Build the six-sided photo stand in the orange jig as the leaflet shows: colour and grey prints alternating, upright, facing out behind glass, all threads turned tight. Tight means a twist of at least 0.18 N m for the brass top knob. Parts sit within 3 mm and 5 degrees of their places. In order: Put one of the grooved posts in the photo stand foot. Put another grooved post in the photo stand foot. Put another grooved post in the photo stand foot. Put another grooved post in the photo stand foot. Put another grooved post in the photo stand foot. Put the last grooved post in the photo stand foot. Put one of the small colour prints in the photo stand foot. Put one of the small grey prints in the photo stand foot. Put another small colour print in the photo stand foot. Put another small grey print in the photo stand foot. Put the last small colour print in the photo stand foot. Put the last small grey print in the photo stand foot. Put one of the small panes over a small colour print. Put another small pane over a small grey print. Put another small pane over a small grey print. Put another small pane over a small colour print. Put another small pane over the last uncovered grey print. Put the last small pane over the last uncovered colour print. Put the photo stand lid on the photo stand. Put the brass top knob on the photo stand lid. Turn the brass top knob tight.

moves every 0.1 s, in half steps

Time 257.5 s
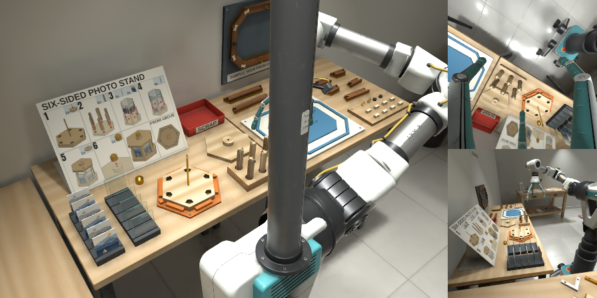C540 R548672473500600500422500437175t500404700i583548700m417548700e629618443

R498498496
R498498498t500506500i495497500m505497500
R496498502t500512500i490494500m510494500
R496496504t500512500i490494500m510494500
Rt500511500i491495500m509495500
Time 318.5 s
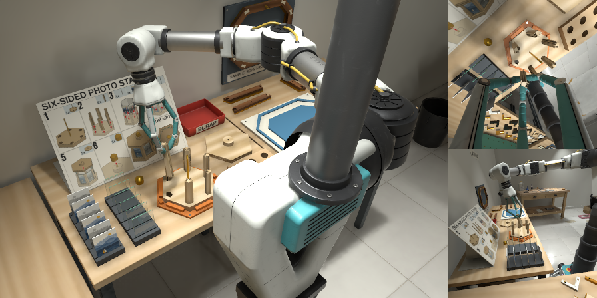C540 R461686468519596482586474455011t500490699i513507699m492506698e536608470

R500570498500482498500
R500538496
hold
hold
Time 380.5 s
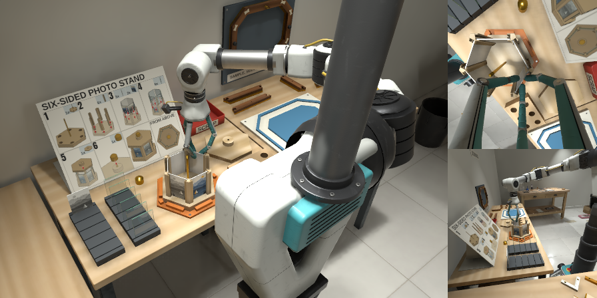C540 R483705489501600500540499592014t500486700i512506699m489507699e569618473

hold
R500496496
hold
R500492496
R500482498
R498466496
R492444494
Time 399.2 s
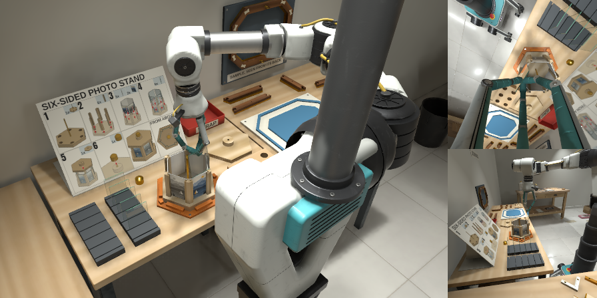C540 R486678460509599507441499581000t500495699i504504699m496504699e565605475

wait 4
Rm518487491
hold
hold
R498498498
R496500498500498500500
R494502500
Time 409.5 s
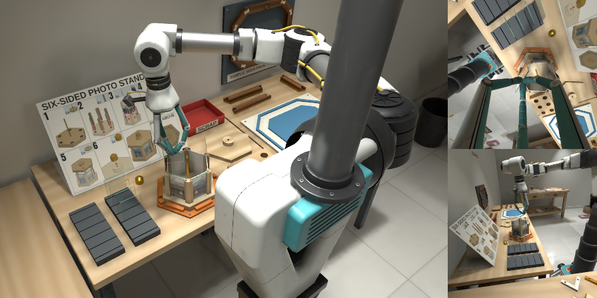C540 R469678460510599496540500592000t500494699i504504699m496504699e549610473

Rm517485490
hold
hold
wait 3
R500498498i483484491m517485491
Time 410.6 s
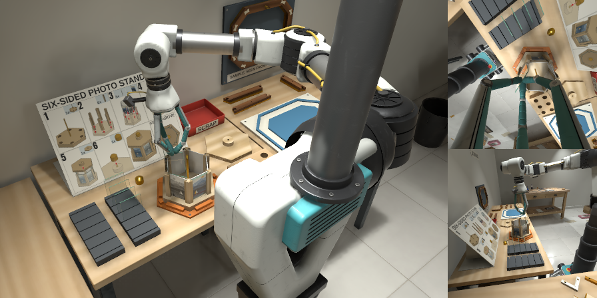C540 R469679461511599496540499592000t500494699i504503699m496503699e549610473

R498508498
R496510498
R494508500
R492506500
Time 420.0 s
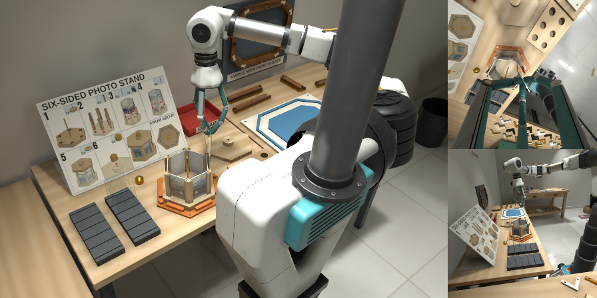C540 R493675478504599489563489423000t500496699i506504700m496503699e578611473

hold
hold
hold
hold
hold
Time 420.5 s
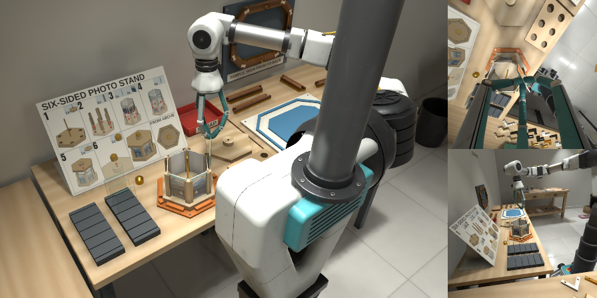C540 R493678479504599489560489420000t500496699i506504700m496503699e578613473

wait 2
R498498496500498500500
R496502494500496500500
R494504494
R494506494500496500500
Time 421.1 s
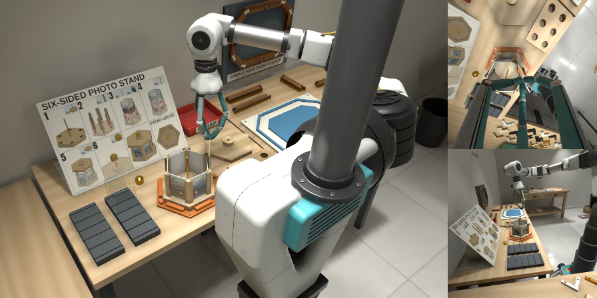C540 R493679478504599489561489421000t500496699i506504700m496503699e577613473

R496506496
R498506496
R500506500
R500506504
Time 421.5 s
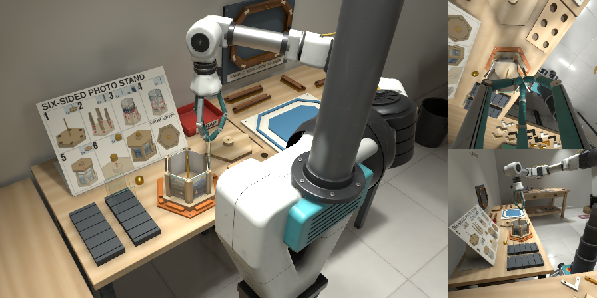C540 R492680479504599489562489422000t500496699i506504700m496503699e577613473

R498506504
R498506502
R498508500
R500510498
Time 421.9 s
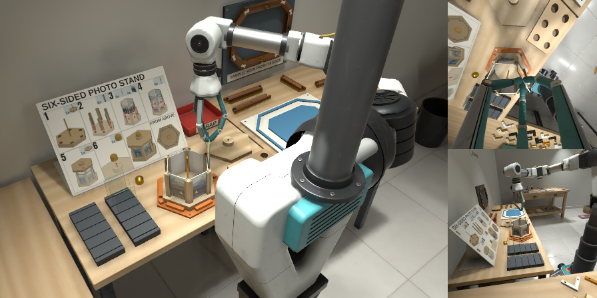C540 R492682479504599489562489422000t500496699i506504700m496503699e577614473

R500508496
hold
R500500496
hold
hold
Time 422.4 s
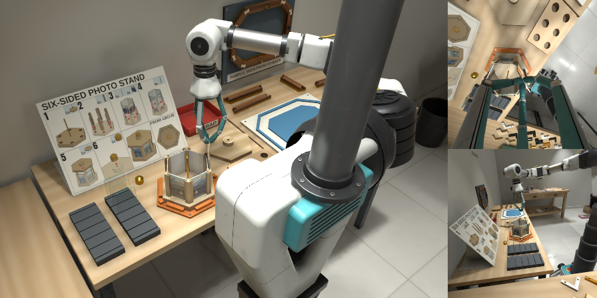C540 R492683479504599489562489422000t500496699i506504700m496503699e577614473

R500508492506500500500
R499520484512500499500
R499534478516500499500
R499546478516500499500
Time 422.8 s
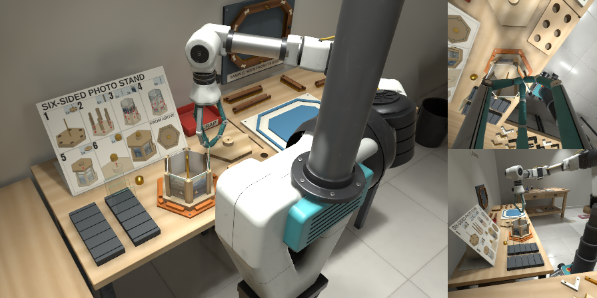C540 R492686478504600494562492422000t500496699i506504700m496503699e577615472

R499560484512500499500
R500570490
R500568494
R500556496
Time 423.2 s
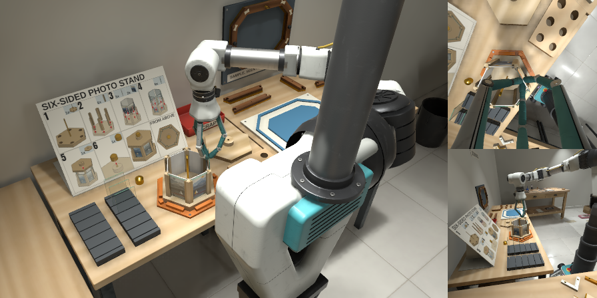C540 R492698477505600499562496421000t500496699i506505700m496503699e577619472

R500534498
R500516498
hold
hold
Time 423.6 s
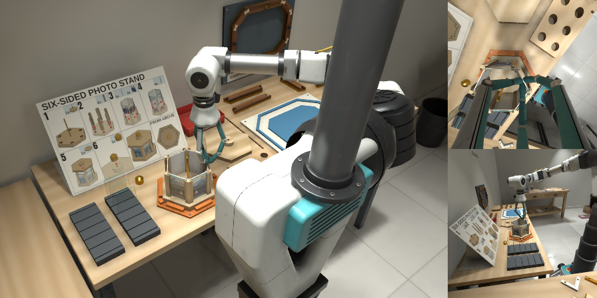C540 R492701477505600499562496421000t500496699i506505700m496503699e577621471

hold
Rt500512495i484490492m514491493
Rt500504499i495497498m505497498
R500496496t500499500i501500500m499500500
Rt500499500i501500500m499501500
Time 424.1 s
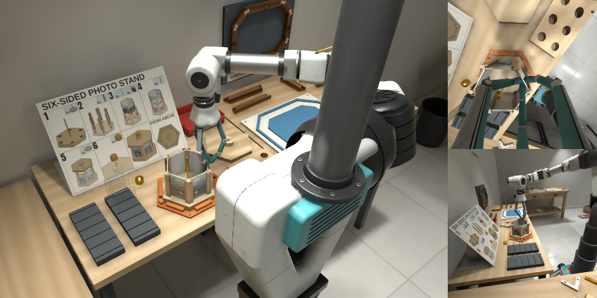C540 R492701477505600499562496421001t500495699i507506700m495503699e577621471

Rt500498500i501500500m499501500
Rt500498500i501501500m498501500
R500496498t500494500i504502500m496502500
Rt500493500m496502500
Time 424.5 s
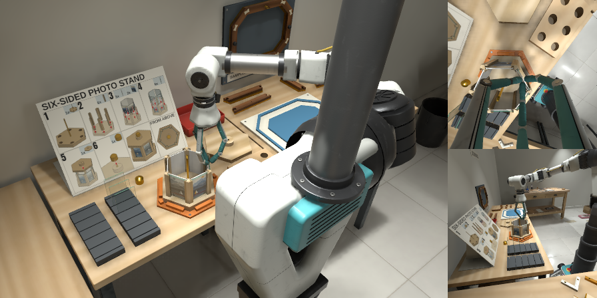C540 R492701477505600499562496421007t500492699i510507700m492505699e577621471

Rt500495500i502500499
Rm498501500
hold
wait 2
R500496496
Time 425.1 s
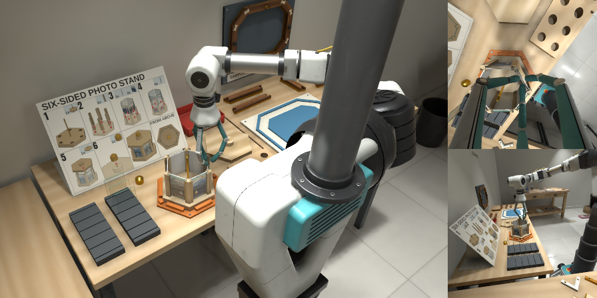C540 R492701477505600499562496421014t500487699i512507699m489507699e577621471

R500492496
R500482496
R500468498
R498444498
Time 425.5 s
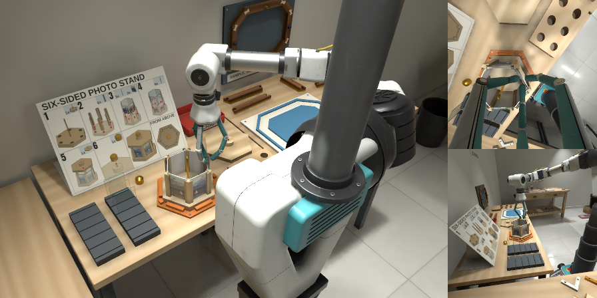C540 R492699477505600499562496421014t500487699i512507699m489507699e577620471

R490426494
R455420480500500502500
R418430460
R381462443500502502500
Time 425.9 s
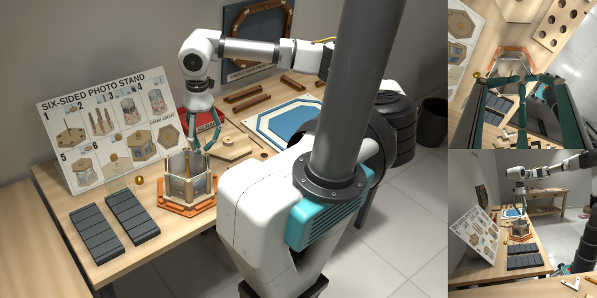C540 R485687474504600499562497421014t500487699i512507699m489507699e573617473

R359496432
R351524427500504502500
R348538425
R348544425
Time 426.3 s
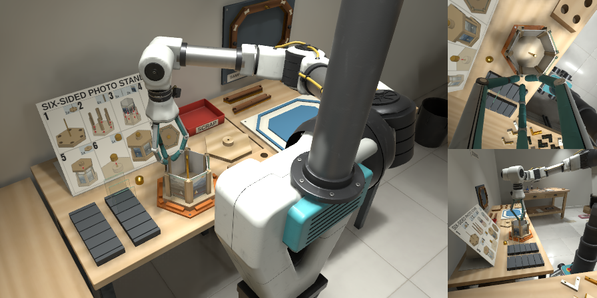C540 R462690463503600498560497420014t500487699i512507699m489507699e551620471

R352546427500502502500
R365544432500502504500
R383542441
R414540454
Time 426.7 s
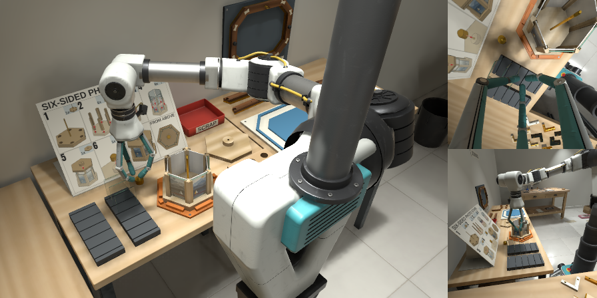C540 R440697454502600498559497420014t500487699i512507699m488507699e529623465

R440538467
R467526481
R484514491
hold
